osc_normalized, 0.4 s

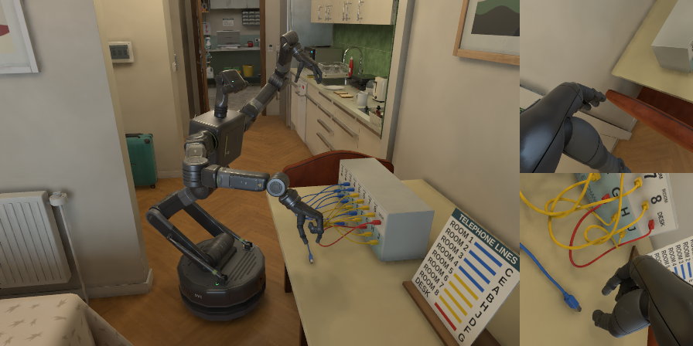R 660 -482 872, 22 -37 -90, 86 51 0, 13, tips 15 27 124, 15 67 125, 6 43 74, -10 40 66, -21 39 59. L 400 298 1266, 0 0 -100, -100 0 0, 96, tips 15 12 123, 21 -106 124, 4 -106 125, -13 -107 122, -28 -104 102. Base. Camera 905 -1456 1557, -37 84 -40, 92 40 -2

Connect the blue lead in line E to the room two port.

[-0.007, 0.008, -0.181, -0.321, -0.169, -0.129, 0.88, 0.001, 0.043, -0.008, 0.001, -0.037, -0.008, 0.001, 0.005, -0.001, -0.006, 0.000, -0.001, -0.001, 0.006, 0.000, 0.000, 0.000, 0.000, 0.000, 0.000, 0.000, -1.00, 0.000, 0.000, 0.000, 0.000, 0.000, 0.000, 0.000, 0.000, 0.000, 0.000, 0.000, 0.000, 0.000, 0.000, 0.000, 0.000, 0.000, 0.000]
